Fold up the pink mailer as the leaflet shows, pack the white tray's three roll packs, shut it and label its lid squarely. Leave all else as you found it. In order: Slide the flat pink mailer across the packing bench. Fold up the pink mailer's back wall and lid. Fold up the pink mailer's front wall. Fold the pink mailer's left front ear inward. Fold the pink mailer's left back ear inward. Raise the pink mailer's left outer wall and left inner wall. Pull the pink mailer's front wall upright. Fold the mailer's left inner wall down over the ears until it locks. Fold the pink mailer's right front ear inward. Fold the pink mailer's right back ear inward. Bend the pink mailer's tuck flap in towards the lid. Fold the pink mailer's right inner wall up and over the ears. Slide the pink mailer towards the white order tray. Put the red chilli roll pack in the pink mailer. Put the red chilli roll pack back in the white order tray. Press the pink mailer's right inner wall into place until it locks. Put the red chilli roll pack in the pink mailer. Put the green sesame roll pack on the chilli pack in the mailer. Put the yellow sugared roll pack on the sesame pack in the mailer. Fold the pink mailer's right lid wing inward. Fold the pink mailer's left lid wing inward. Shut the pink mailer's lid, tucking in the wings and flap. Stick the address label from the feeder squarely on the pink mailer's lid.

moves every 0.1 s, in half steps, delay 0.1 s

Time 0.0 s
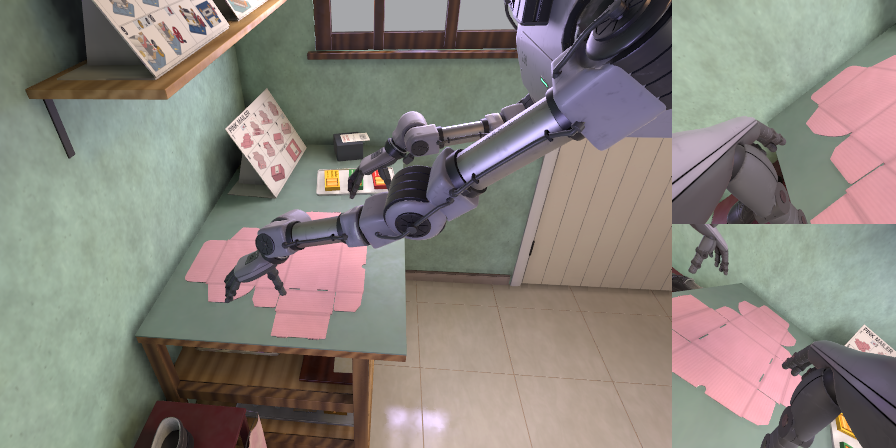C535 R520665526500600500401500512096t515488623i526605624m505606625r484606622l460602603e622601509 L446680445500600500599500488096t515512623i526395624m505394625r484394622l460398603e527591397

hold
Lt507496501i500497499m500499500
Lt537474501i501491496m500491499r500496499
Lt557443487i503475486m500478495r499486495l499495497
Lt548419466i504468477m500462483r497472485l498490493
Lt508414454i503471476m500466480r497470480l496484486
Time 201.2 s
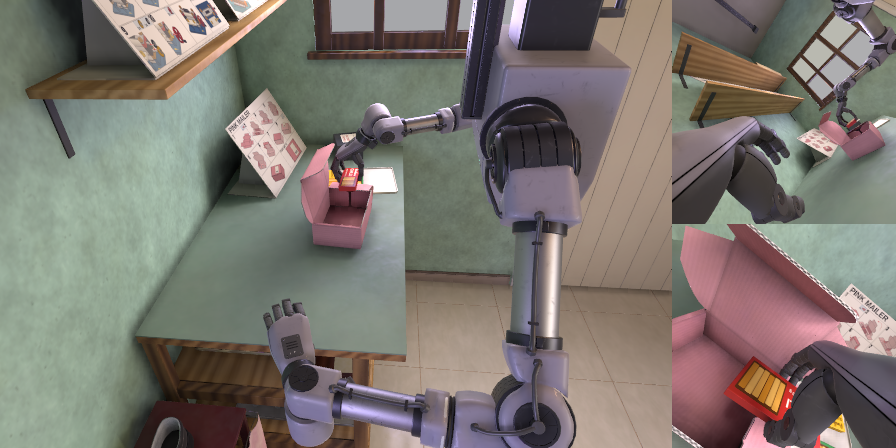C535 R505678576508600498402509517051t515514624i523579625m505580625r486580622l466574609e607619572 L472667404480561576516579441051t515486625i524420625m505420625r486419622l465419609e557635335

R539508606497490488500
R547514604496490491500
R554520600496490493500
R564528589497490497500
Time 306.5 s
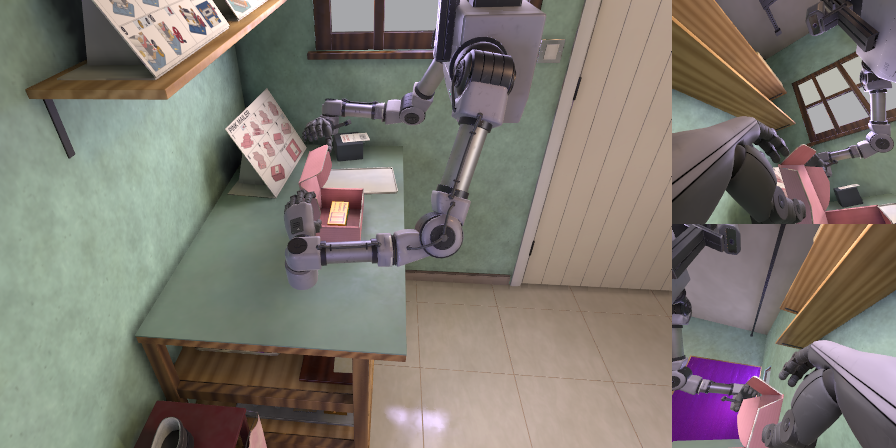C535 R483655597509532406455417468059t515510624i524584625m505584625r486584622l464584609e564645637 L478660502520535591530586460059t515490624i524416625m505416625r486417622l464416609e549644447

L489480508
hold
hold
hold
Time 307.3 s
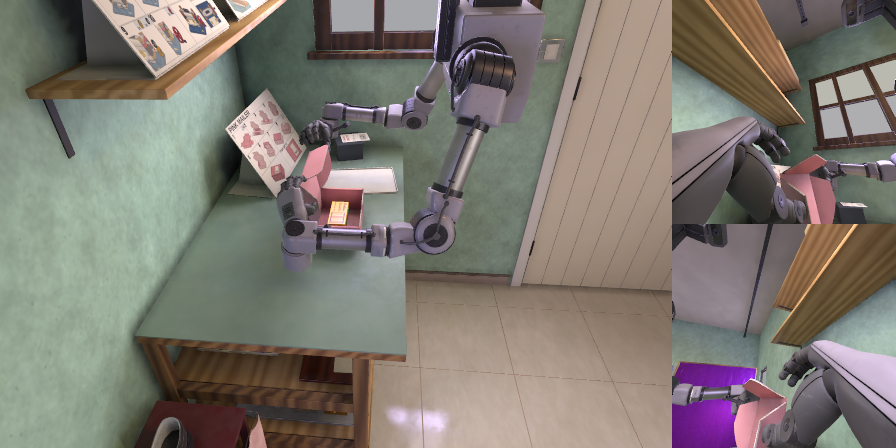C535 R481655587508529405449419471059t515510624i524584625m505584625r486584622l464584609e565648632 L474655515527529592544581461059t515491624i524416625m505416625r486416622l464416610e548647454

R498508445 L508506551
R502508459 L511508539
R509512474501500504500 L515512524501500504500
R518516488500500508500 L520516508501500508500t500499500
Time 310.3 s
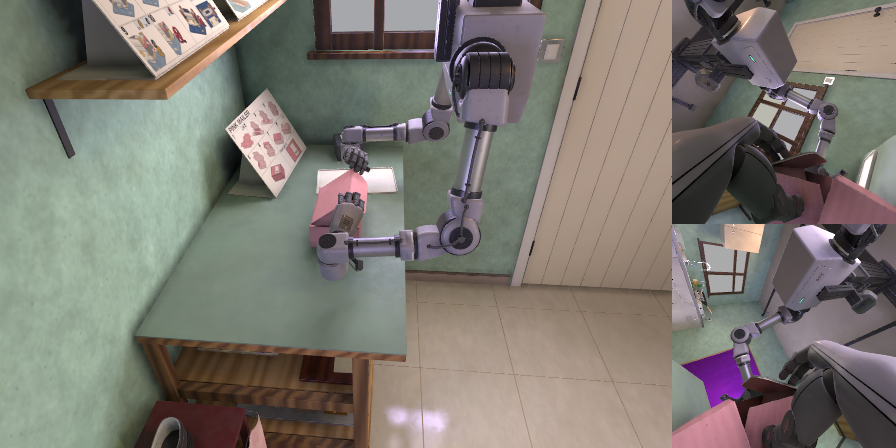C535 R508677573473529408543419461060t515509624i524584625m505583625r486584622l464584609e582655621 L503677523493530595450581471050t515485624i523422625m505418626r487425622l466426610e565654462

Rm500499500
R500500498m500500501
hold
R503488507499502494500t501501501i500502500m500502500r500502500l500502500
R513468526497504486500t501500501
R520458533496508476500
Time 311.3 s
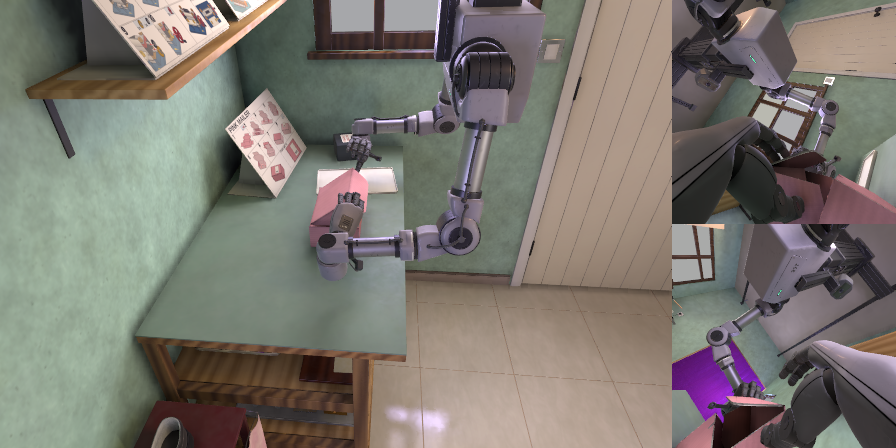C535 R513670578472531409519409463062t516508625i524585625m505585625r486586622l464586609e593652629 L503677523493530595450581471051t515486624i523422625m505418626r487425622l466426610e565654462

R522488496494516467500
R519490492494516467500t499501499i500496500m500496500r500496500l501496500
R516490489496516466500t499503499i499494500m500495500r500495500l501495500
R514492485496516466500t500503500m500495500r500495500l501495500
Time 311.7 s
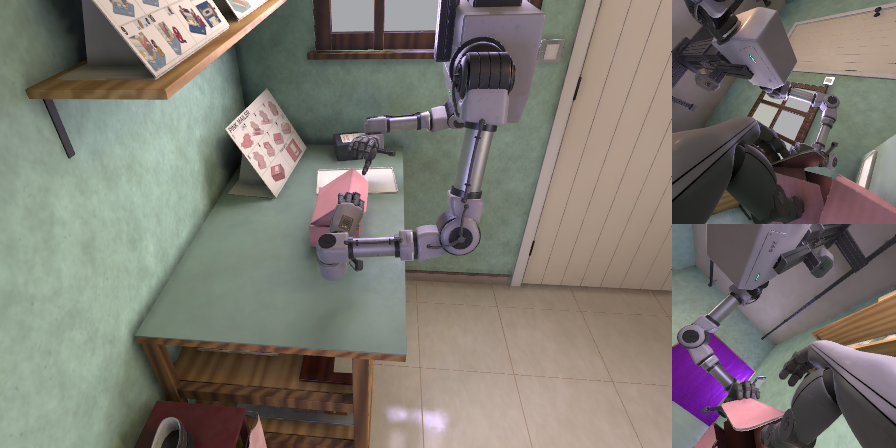C535 R517667577470535411492406466059t515509624i524583625m505583625r486584622l464583609e605649632 L503677523493530595450581471051t515486624i523422625m505418626r487425622l466426610e565654462

R512492479498516466500t500501500i500500501m500499500
R510494476498516466500t500508500i500497500m500498500
R505496473498516466500t500501500i500499500m500499500
R500496469500516465500t500501500
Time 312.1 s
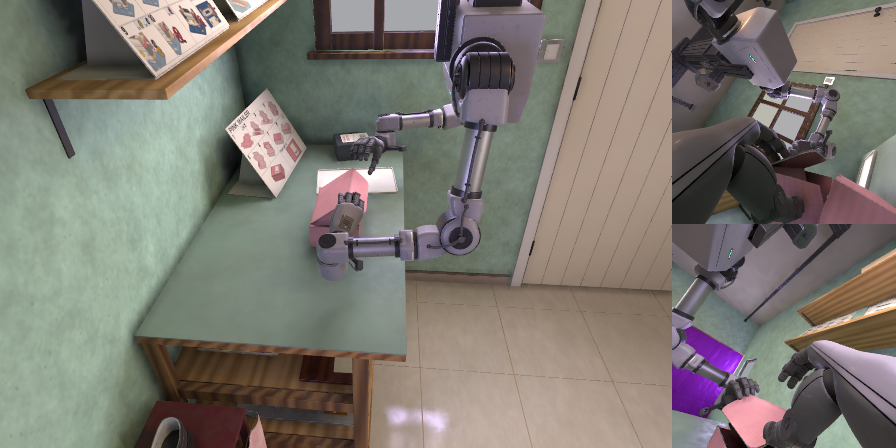C535 R519666573470541414465411470050t515514624i523579625m505580625r486580622l465580609e615646631 L503677523493530595450581471051t515486624i523422625m505418626r487425622l466426610e565654462

R493496465502516465500t500499500
R484496458502516465500
R477496453502514467500t500501500
R470498451504514467500
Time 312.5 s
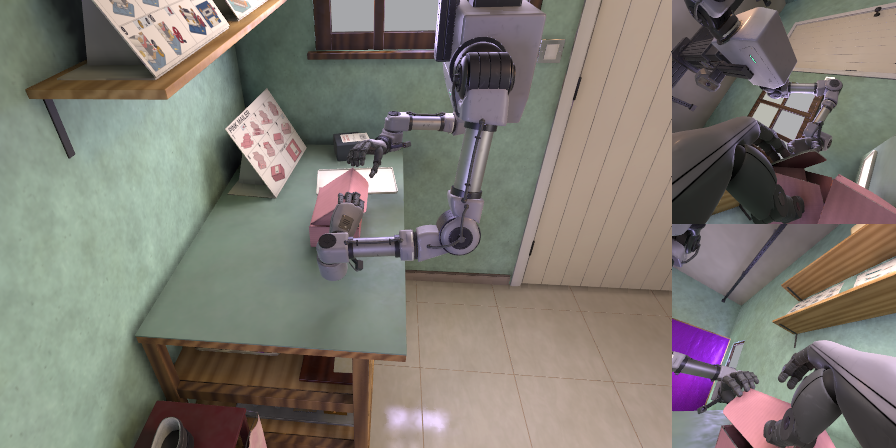C535 R517666565472549417441423475051t515514624i523579625m505579625r486580622l465580609e622648618 L503677523493530595450581471051t515486624i523422625m505418626r487425622l466426610e565654462

R466498449504514465500
R472498460503510471500
R486500480503504483500
R498500498503502495500
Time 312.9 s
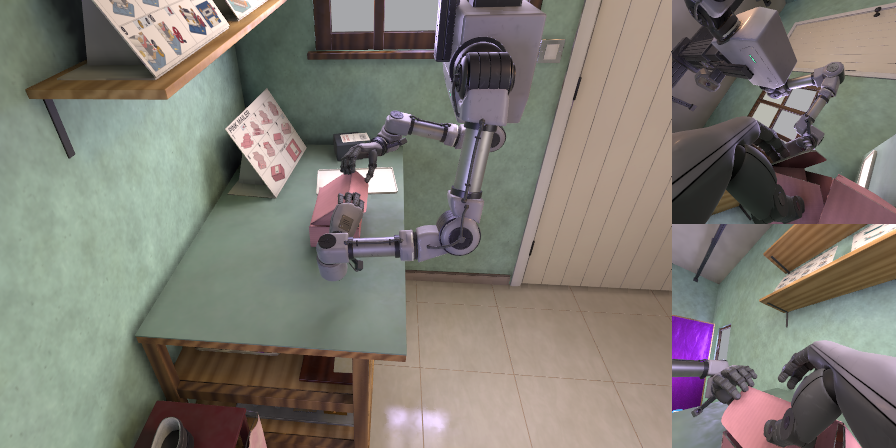C535 R511666556477555420424438479050t515514624i523579625m505579625r486580622l465580609e620651589 L503677523493530595450581471051t515486624i523422625m505418626r487425622l466426610e565654462

hold
hold
hold
hold
R491524504r500499500
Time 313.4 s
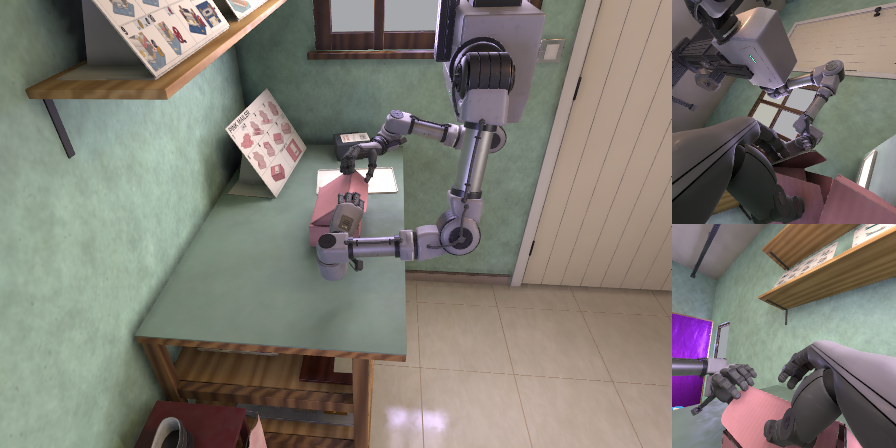C535 R511666556477556421424439479050t515514624i523579625m505579625r486580622l465580609e619651586 L503677523493530595450581471051t515486624i523422625m505418626r487425622l466426610e565654462

R481542506r500499500
R476542504r500499500
R482528503t500501500 L500496498500500498500
R484522503500502502500t499500500i500499500 L496478489496500491500
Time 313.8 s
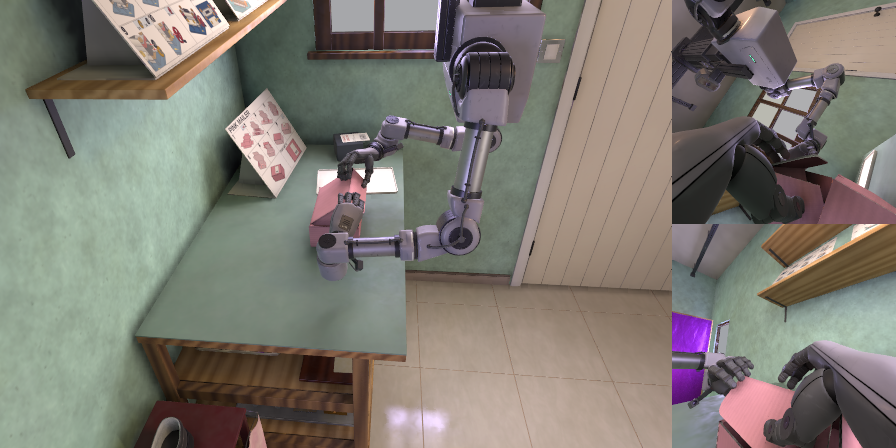C535 R508672557477556421424439479050t516515624i523579625m505579625r486579622l465580609e616653589 L503677523493530595450581471051t515486624i523422625m505419626r487425622l466426610e565654462

R486520503501502506500 L490460479491498483500t500503500i501495500m500497499r499491500l498490500
R496524501503500514500m500499500 L486458482486498478500t500501500i500498500m500500499r499494500l499493500
R508528499502500522500 L487468494485498472500t500504500i500495500m500497500r499493500l499493500
R516530499503500528500 L487476507484498470500
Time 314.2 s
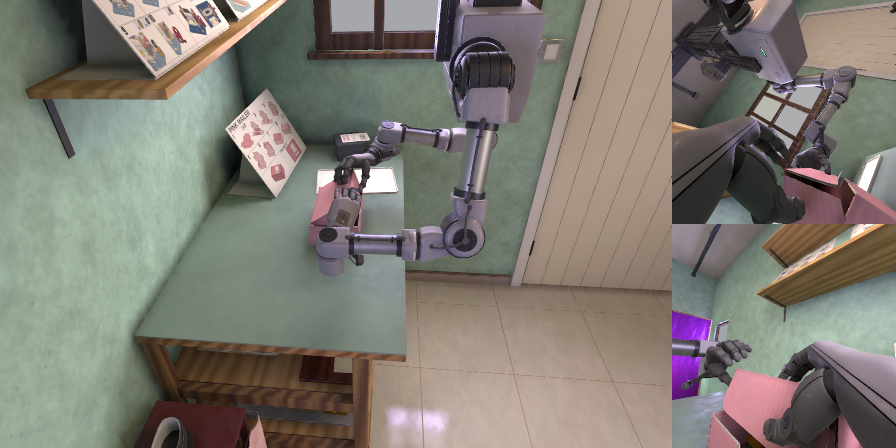C535 R506676557474555421427435479049t516515624i523579625m505580625r486579622l465580609e614654591 L501671520495536593458584465054t515488624i524419625m505418625r486419622l465418610e566652456

R518530497503500528500t498499500 L485480509482496469500
R512520498503500518500 L483480509482496471500r500499500
R506508499501500508500 L486482511482498471500
L487482517482498471500
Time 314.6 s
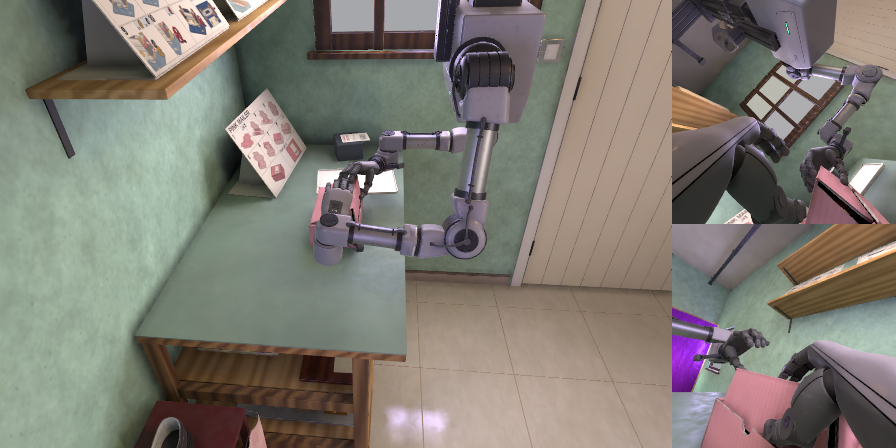C535 R508681557465552422439424477050t515515624i523579625m505580626r486579622l465580609e616653595 L498667521503548588478586454059t515490624i524416626m505416625r486416622l464416610e566652455

L489484527482496471500
L495488550485496474500
Rt498499500m500498499 L503496571490498479500
R500502502 L514510587494500489500
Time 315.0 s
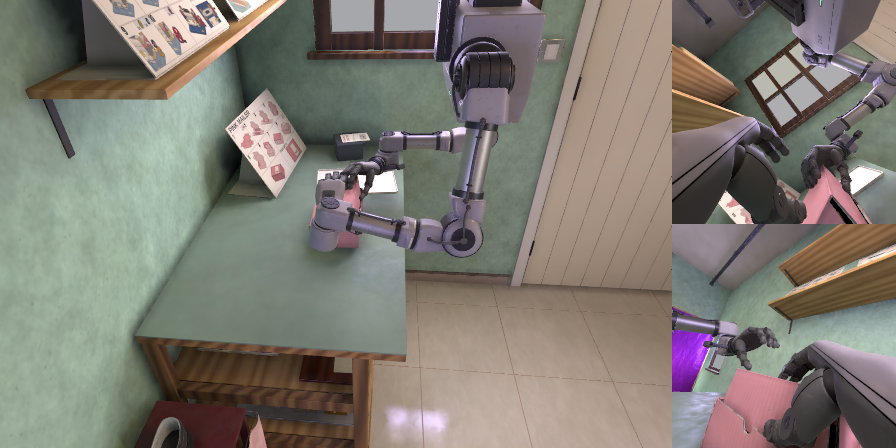C535 R509681556464552422439424477050t515515624i523579625m505580626r486579622l465580609e616653596 L497664527512557581496582443060t515491624i524416626m505416625r486416622l464416610e565653460

R502500502t498497500i500502500m500500499r500502500l500501500 L520522584
R513496502t499495500i500505500m500503500r500504500l499503500 L519522556
R525488505t499495500i500504500m500504500 L512514520
R545474514t500497500i500502500 L508510499
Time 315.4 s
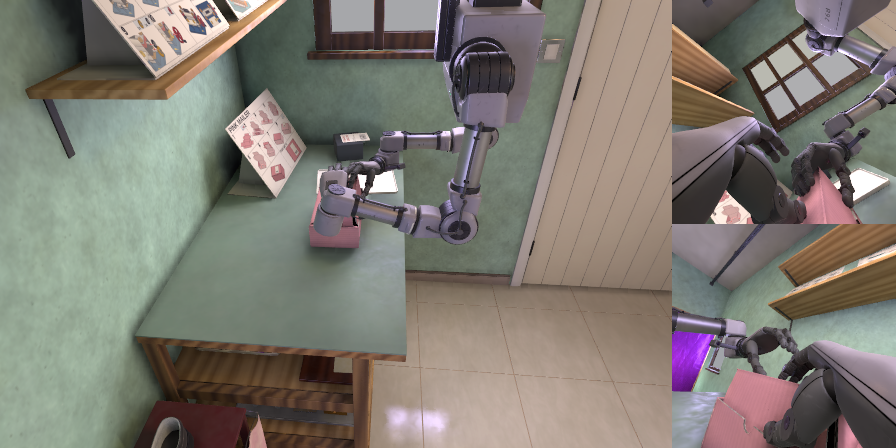C535 R509681557464552422439424477052t515513625i523580625m505580625r486580622l465581609e617653596 L500667541515558580500581441060t515491624i524416626m505416625r486416622l464416610e569658478

R562460527t501500500 L507514497
R568448546 L510520500
R557448554t501501500 L512526500t501505500
R534464538 L512532500
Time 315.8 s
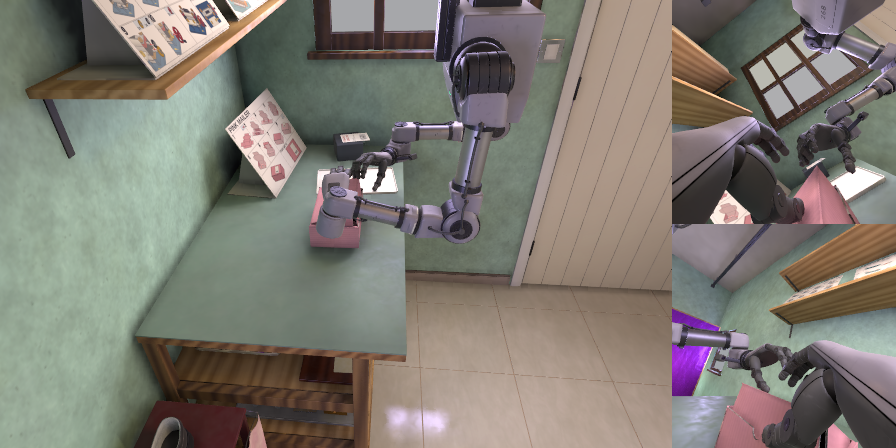C535 R521674562464552423439424477058t515510624i524583625m505583625r486583622l464583609e629647607 L501670542515559580500580441056t514487624i524416626m505416625r486416622l464416610e570658478

R511486514 L512536500t501505500
L509538496
R500500498 L506536497t501505501
L504532499
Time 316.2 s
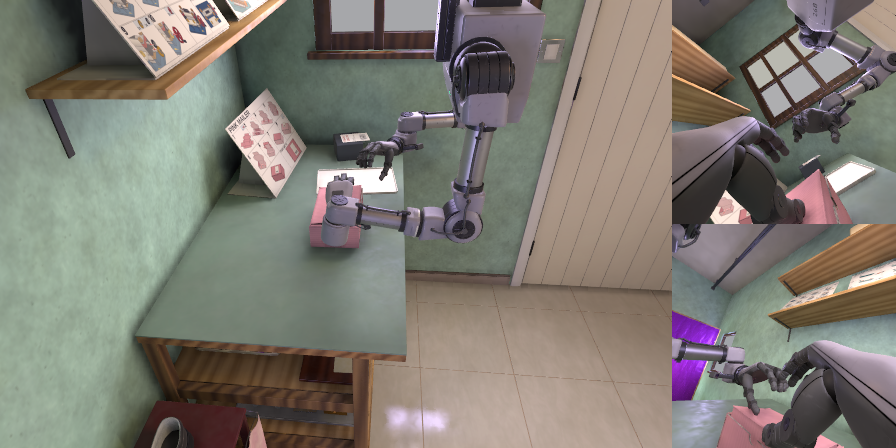C535 R525669567464552422439424477058t515510624i524583625m505583625r486583622l464583609e633642618 L503677542515559580500581441058t515489624i524416626m505416625r486416622l464416610e572658479

L502526500t501505500
L500518500
L500514500
Lt499509500
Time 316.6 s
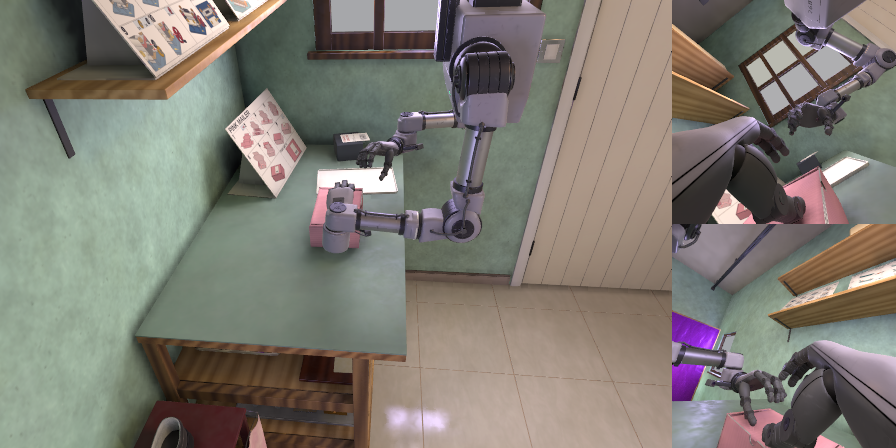C535 R525669567464552422439424477058t515510624i524583625m505583625r486583622l464583609e633642619 L504682541515559580500580441055t516486624i524416626m505416625r486416622l464416610e571658479

Lt498511500
Lt498513500
Lt498514500
Lt497515500
Lt497516500
Lt497518499
R502500502 Lt496518499
Lt496519499
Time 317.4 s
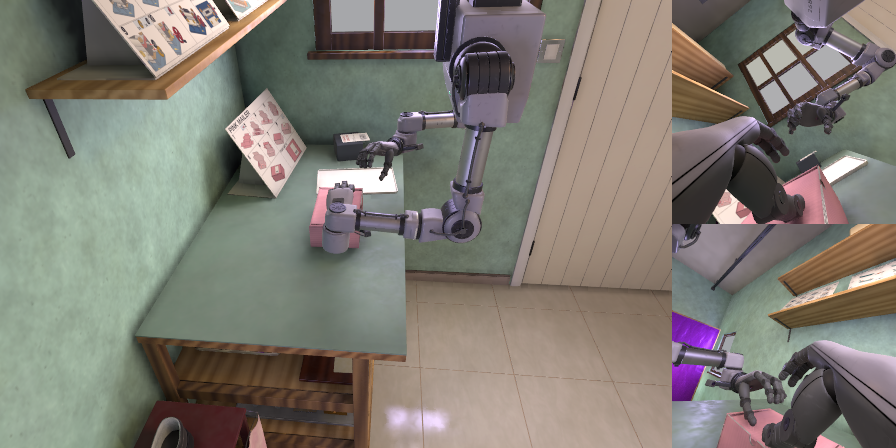C535 R525669567464552422439424477058t515510624i524583625m505583625r486583622l464583609e633642619 L504682541515559579500580440054t517485624i524416626m505416625r486416622l464416610e571658479

Lt496520499
Lt496520499
Lt496521498
R485500515503504504500t500503500i500497500m500497501r500497500l501497500 L503502504t495522498
R455500541508514509500t500507500i499493500m500493501r501493500l501493500 L503492504t495522498
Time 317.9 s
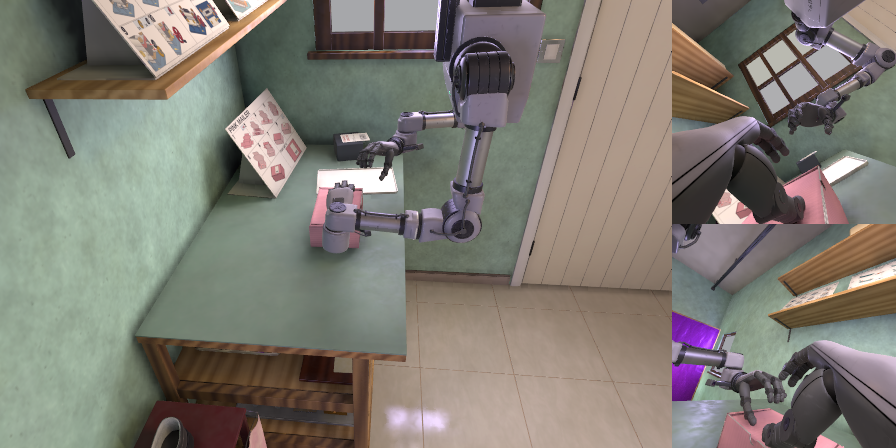C535 R525669567464552422439424477058t515510624i524583625m505583625r486583622l464583609e633642619 L504682541515559579500580440055t516486624i524416626m505416625r486416622l464416610e571658479

R430500560510520512500t500510500i499490500m500491500r501490500l502491500 L498470490502498500500t496527496i500495500m500495500r499494500l500498500
R421502566511524514500t500511500i499493500m500494500r500495500l501495500 L494444467t497528495i501492500m500491500r499491500l499495499
R420502562511524516500t500504500i500495500m500494500r500495500l501495500 L485432440500494502500t499524494i501489500m500489500r499489500l498492498
R420502564513524516500t500503500i500496500m500495500r500496500 L474434426499486504500t502504500i501489500m500489500r499489500l498489496
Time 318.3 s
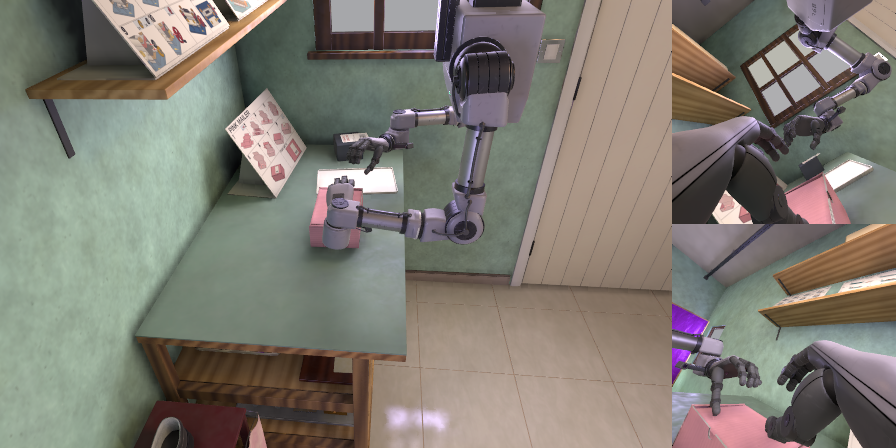C535 R513669578452553430443421479039t515520625i523574625m505575625r487574622l466574609e626643628 L503676539514559580501580441084t512511622i524411626m505411626r485411622l464413610e572658475

R419502566513524516500t500503499m500498499 L466448419499480504500t503493503m500489499r499490500l498490496
R419502566513524516500t501511498i499494499m500497499 L462460416499478504500t503494503i501492499m500490500r499490500l498492496
R420504564513524516500t500501500i500499500m500499500 L459466414499476504500t502497502i501494499l499495497
R420504564511524516500i500501500 L457468414499474504500
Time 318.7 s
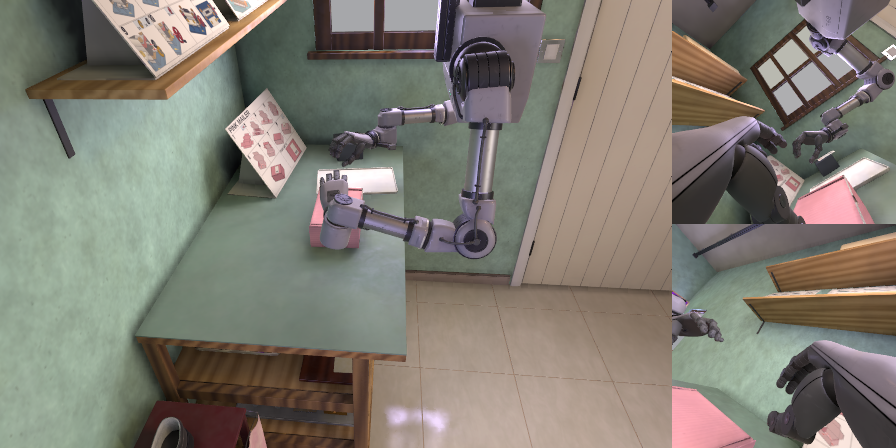C535 R495669592435552444449416481029t515526624i522569625m505570625r487570622l467571609e615644635 L497665523503560580506579439096t514513622i526398625m505397625r484397622l461402605e572651453

R419504566511524516500 L457470412499474504500
R420504564513524516500 L457474414499474506500t500499500
R438502548510520512500 L455474415499474506500
R468502526 L455474413499474504500l499496498
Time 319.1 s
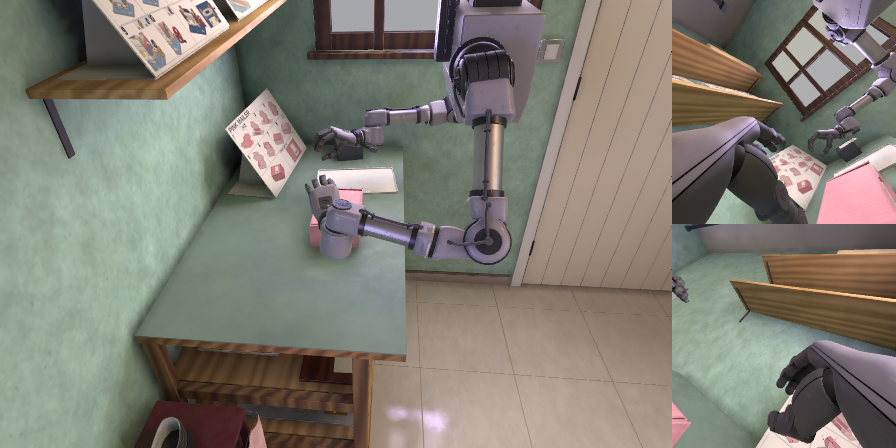C535 R479670606422548460455413481030t515524624i523570625m505570625r487570622l467571609e603647638 L487659505487561578514579440096t515512623i526395624m505394626r484393622l461402605e571638432

L467480431499478504500
L484490466
hold
hold
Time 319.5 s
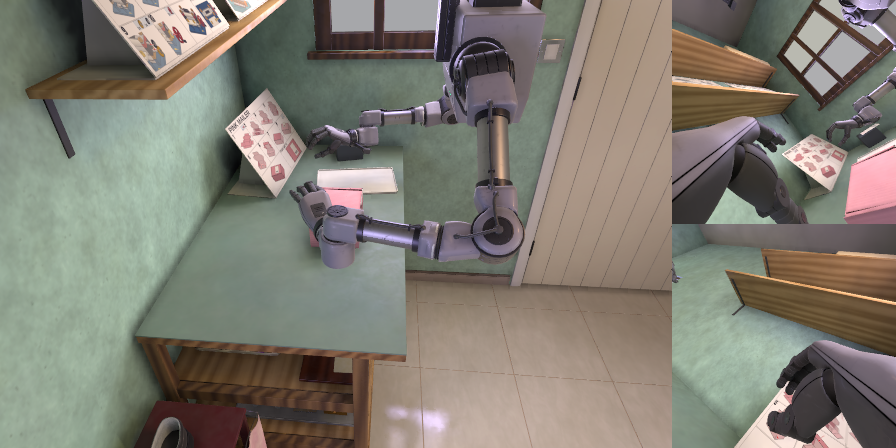C535 R474670609419547465457412482031t515524624i523570625m505570625r487570622l467571609e600647638 L480655492474562574520579442096t515512623i526395624m505394626r484393622l460398603e570626420

L500500500
R500500498
B500500499
B499500493
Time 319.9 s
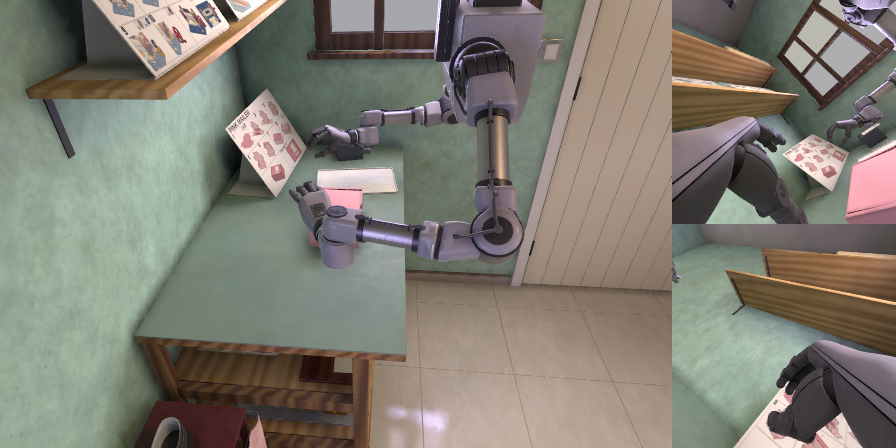C535 R474670610419547465457412482031t515524624i523570625m505570625r487570622l467571609e600647638 L480655492474561575520579442096t515512623i526395624m505394626r484393622l460398603e570626420

B497500481
B495499467
B492499453
B491499441
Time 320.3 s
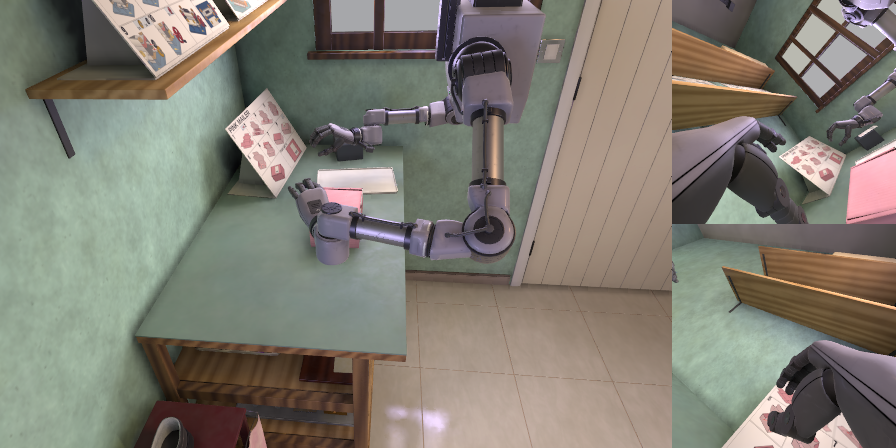C535 R479670615417547469456412484031t515524624i523570625m505570625r487570622l467571609e606647637 L479655497478561576517579441096t515512623i526395624m505394626r484393622l460398603e565626421

B489499432
B488498425
B488498423
B488498422
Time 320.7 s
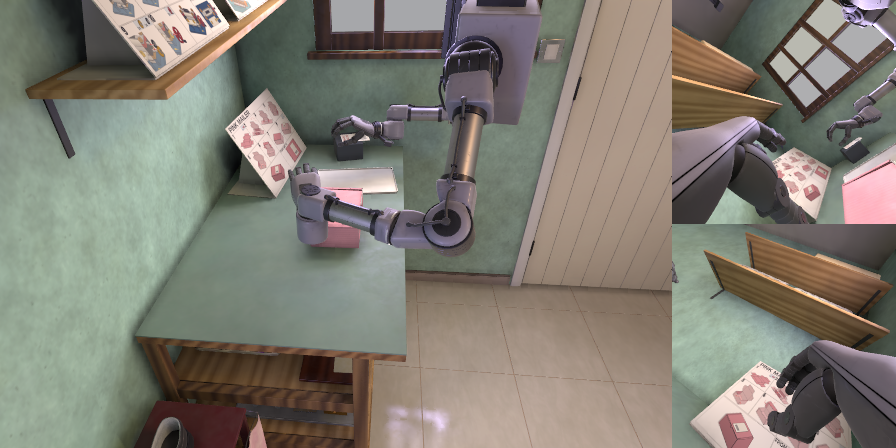C535 R499670635413547485454412492031t515524624i523570625m505570625r487570622l467571609e628647633 L477655519492561579506579439096t515512623i526395624m505394626r484393622l460398603e547626428

B488499424
B488499426
B489499434
B491498445
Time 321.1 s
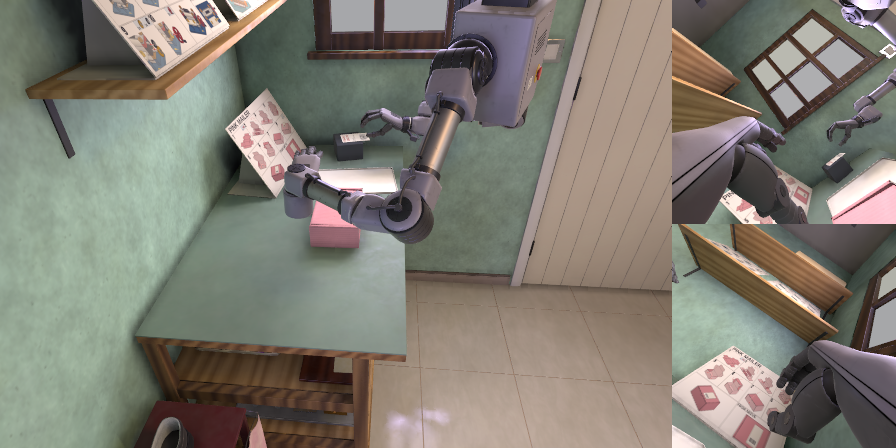C535 R527670653412547504453412503031t515524624i523570625m505570625r487570622l467571609e652647622 L480655544510561578492579439096t515512623i526395624m505394626r484393622l460398603e528626440

B494499457
B496499469
B498500483
hold
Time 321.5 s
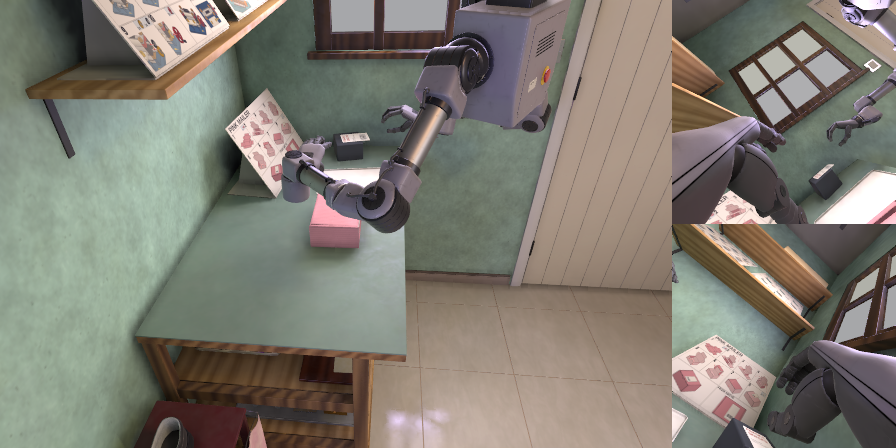C535 R544670660413547515454412509031t515524624i523570625m505570625r487570622l467571609e665647614 L484655558520561577485579441096t515512623i526395624m505394626r484393622l460398603e519626450

hold
hold
hold
R500506506
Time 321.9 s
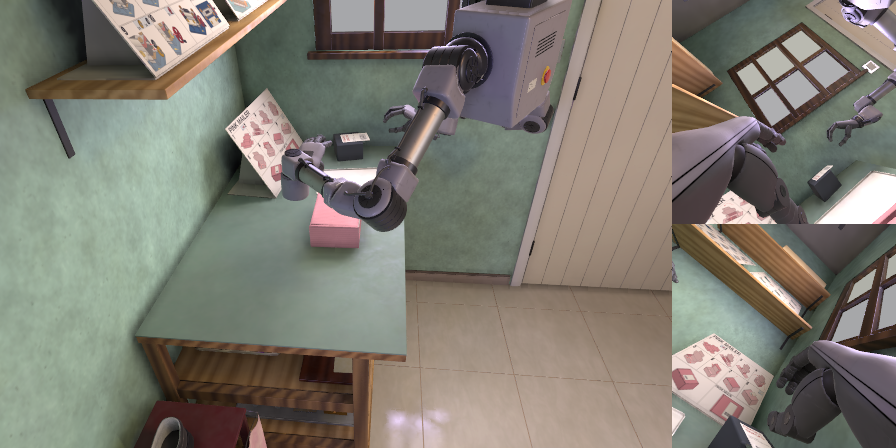C535 R546670660413547517454412509031t515524624i523570625m505570625r487570622l467571609e666647613 L484655560521561576484579441096t515512623i526395624m505394626r484393622l460398603e518626450

R496534533500502500500t500504500i500497500m500496500r500496500l501496500
R490566561500504500500t500505499i500498500m500499500
R479582572t501515497i499493499m500496499
R465584569500502500500t500501500i500498500m500498500
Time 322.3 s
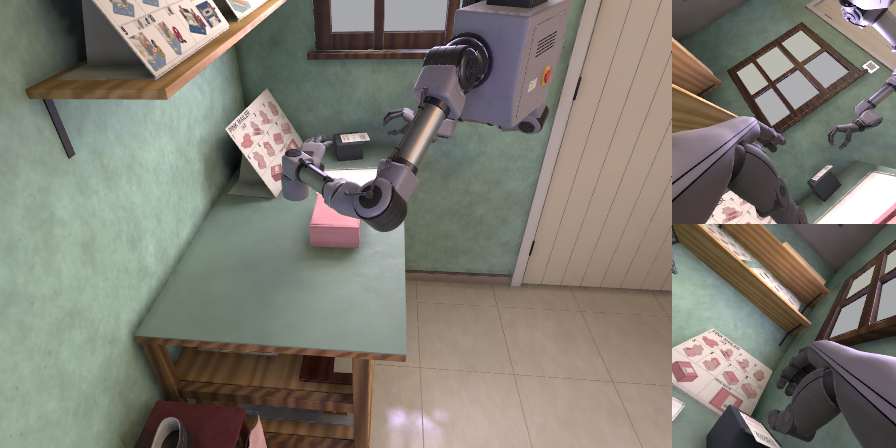C535 R545677667414547518454412510026t515527624i522568625m505567625r487567622l468568609e661649615 L485655560521561576484579441096t515512623i526395624m505394626r484393622l460398603e518626450

R436562552t500504499i500497499m500497499
R414544538t499495502i500501501m500500501r500499500l500498500
R415520523t500499501i500498500m500497500r500496500l501496500
R439508513t501506499i500497500m500498500
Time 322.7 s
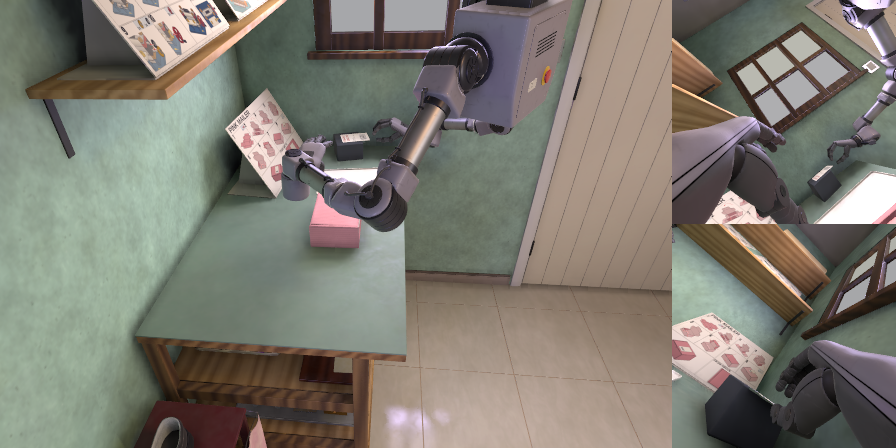C535 R533690678413546518455411510017t515532623i522564625m505565625r488566622l468567609e638651622 L485655560521561576484579441096t515512623i526395624m505394626r484393622l460398603e518626450

R472502506t501500500i500499500m500499500r500499500l500499500
R492502503t500502500i500499500m500499500r500499500l500499500
Rt500509497i500495498m500497499
Rt499500500i500499500m500499500
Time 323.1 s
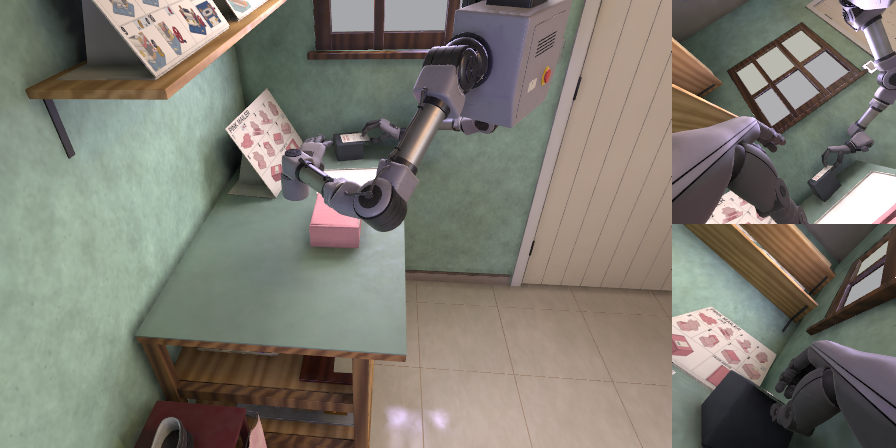C535 R525691680414547519454412510015t516533624i522563625m505563625r488563622l468564609e629650624 L485655560521561576484579441096t515512623i526395624m505394626r484393622l460398603e518626450

Rt500497501r500498500l500498500
Rt500498502i500499501m500497501r500495500l501495500
Ri500497500m500496500l501495500
Rt500504500i500496500m500495500r500495500l501495500
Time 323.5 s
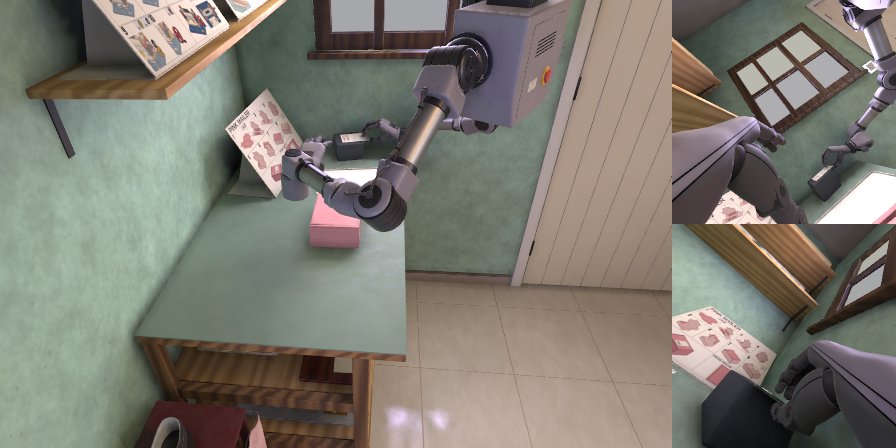C535 R525691680414547519454412510012t515534624i522561625m505561625r488560622l469561609e629650624 L485655560521561576484579441096t515512623i526395624m505394626r484393622l460398603e518626450

Rt500504500i500496500m500495500r500495500l501494500
Rt500504500i500496500m500495500r500495500l501494500
Rt500504500i500496500m500495500r500495500
Rt499500500i500499500m500499500
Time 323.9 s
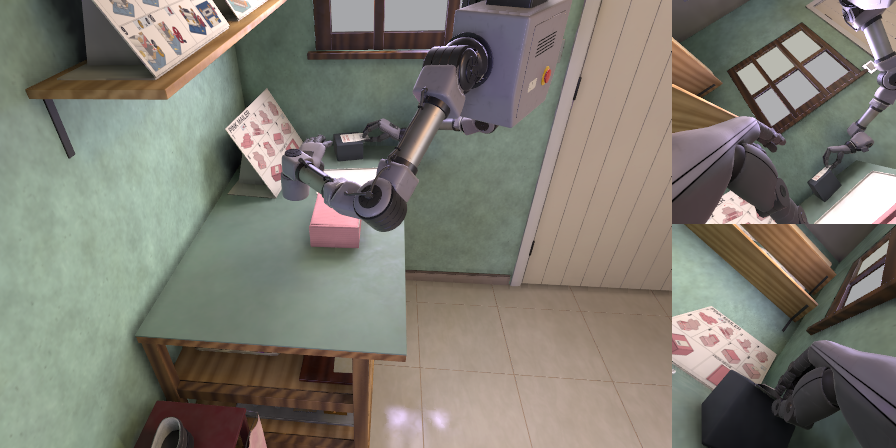C535 R525691680414547519454412510002t515538624i521556625m505555626r489554622l471554610e629650624 L485655560521561576484579441096t515512623i526395624m505394626r484393622l460398603e518626450

Rt500506498i500498499m500498499r500497500l500499500
Rt501514495i500495498m500497498r500498499
Rt502518493i499492497m500495497r500497498
Rt502516494r500496498
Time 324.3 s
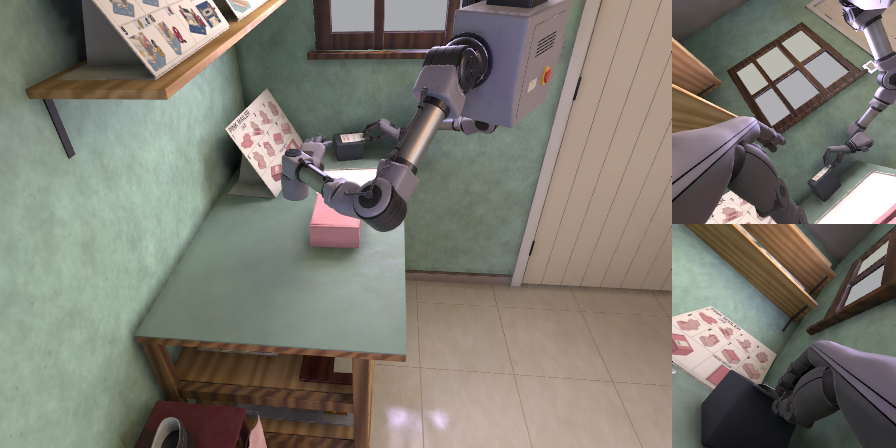C535 R525691680414547519454412510000t515540624i521555625m505554626r489552622l471552610e629650624 L484655560521561576484579441096t515512623i526395624m505394626r484393622l460398603e518626450

Rm500494497l500499500
Rr500496498
hold
R504502499
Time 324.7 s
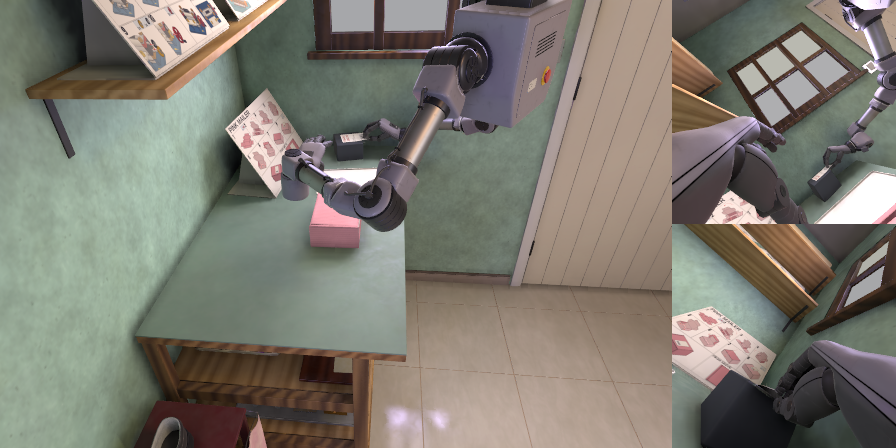C535 R525691680414547519454412510000t515541624i521554625m505554625r489552622l471551610e629650624 L484655560521561576484579441096t515512623i526395624m505394626r484393622l460398603e518626450

R520498494
R542496492
R576490483
R592480476t502512495i499491496r500499499
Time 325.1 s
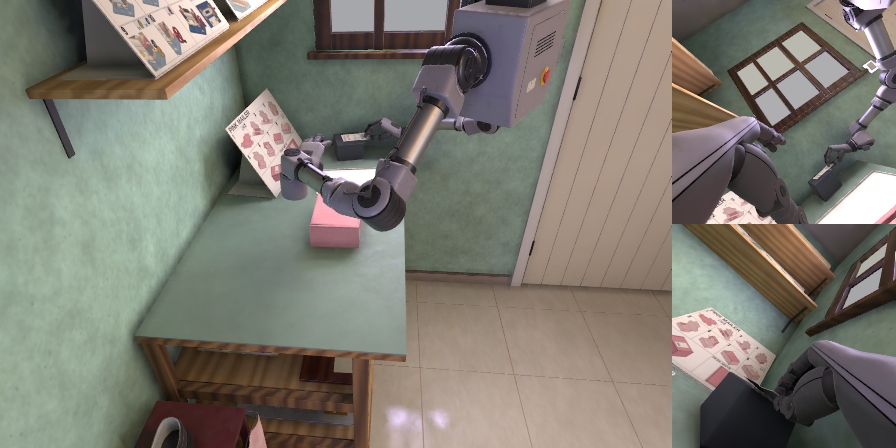C535 R528690679414547519454412510000t515543623i521554625m505554625r489551621l471551610e633651622 L484655560521561576484579441096t515512623i526395624m505394626r484393622l460398603e518626450

R592466467500500500500
R575452462
R548434455t502509496r500501501
R524418451
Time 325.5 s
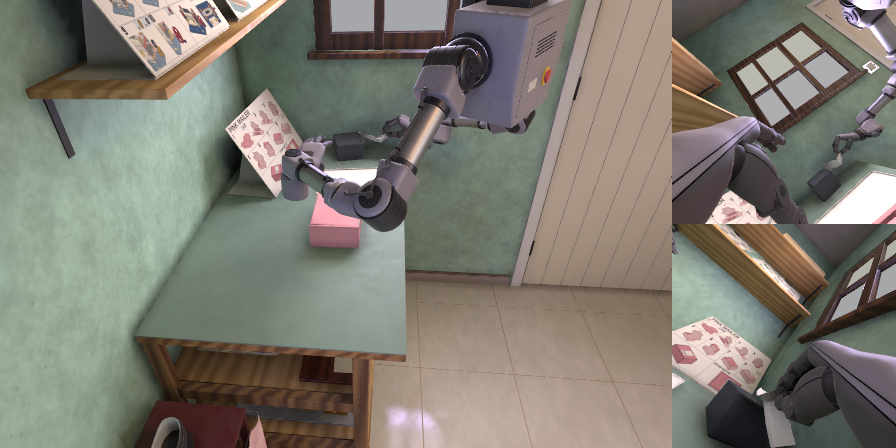C535 R546684673414548519454412510000t515545622i521554625m505553625r489550620l471551610e656649618 L485655560521561576484579441096t515512623i526395624m505394626r484393622l460398603e518626450

R506408449
R499412453
R496444470
R497478489
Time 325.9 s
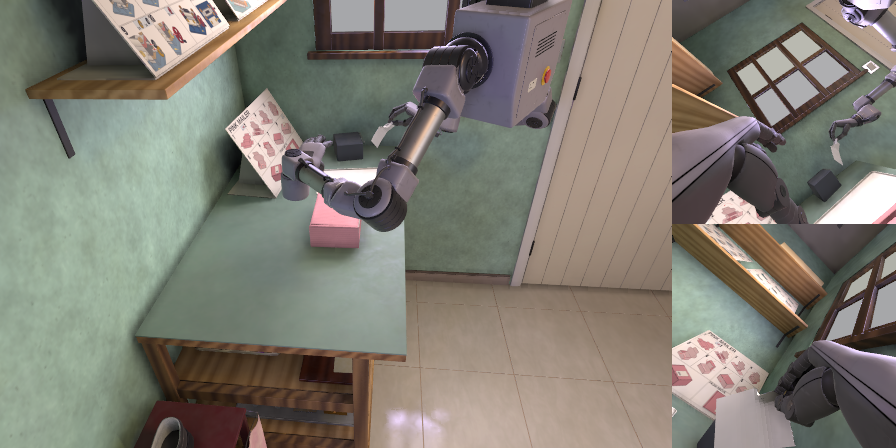C535 R549667663414548519454412510000t515545622i521554625m505552624r489551621l471551610e670644616 L485655560521561576484579441096t515512623i526395624m505394626r484393622l460398603e518626450

hold
hold
R500500500
hold
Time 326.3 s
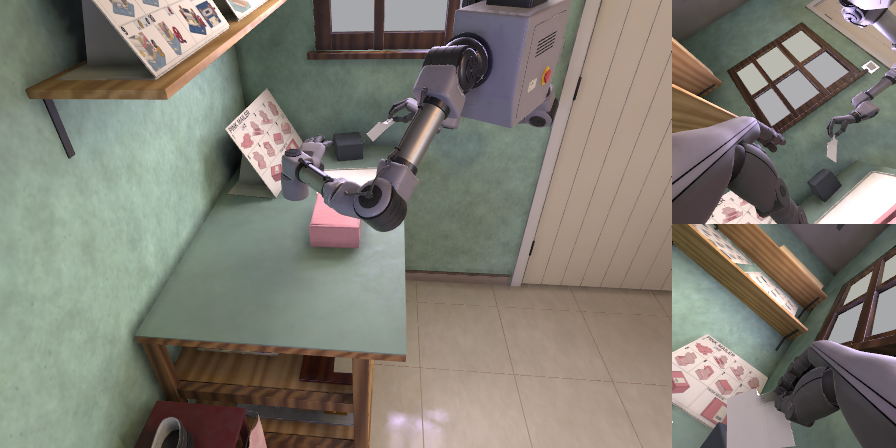C535 R548664662414547519454412510000t515545622i521554625m505552624r489551621l471551610e671644616 L484655560521561576484579441096t515512623i526395624m505394626r484393622l460398603e518626450

R500496500 L500494500
R500482500e500482500 L500482500e500482500
R500466500e499466499 L500466500e501466501
R500458500e497456497 L500458500e503458503
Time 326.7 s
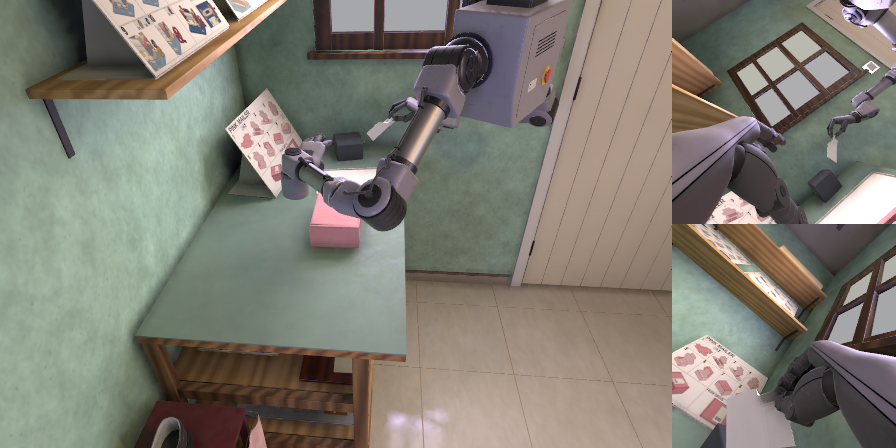C535 R549662662414547519454412510000t515545622i521554625m505552624r489551621l471551610e671642617 L485653560521561576484579441096t515512623i526395624m505394626r484393622l460398603e518625450

R500464500e499462499 L500464500e501464501
R500478500e499476499 L500478500e501478501
Rt503509497i499490496r500499500
hold
